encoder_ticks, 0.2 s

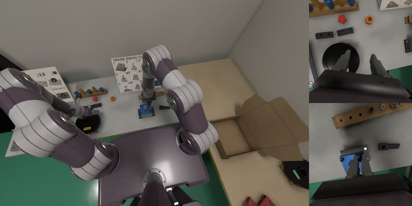R joints -21 49 20 99 0 12 -156, 413 -54 113, 1 0 -100, -6 -100 -1, 12. L joints 35 30 36 106 104 19 22, 397 338 165, 36 -14 -92, -35 -94 0, 60. Torso joints 902. Base. Camera 6 -11 898, 45 -9 -89, -20 -98 0
1812,2606,2272,3172,2049,2179,272,12,2446,2388,2459,3251,3232,2265,2295,60,902,0,0,2048

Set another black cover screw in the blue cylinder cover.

1812,2615,2274,3166,2051,2174,270,0,2446,2389,2459,3250,3232,2265,2296,60,902,0,0,2048
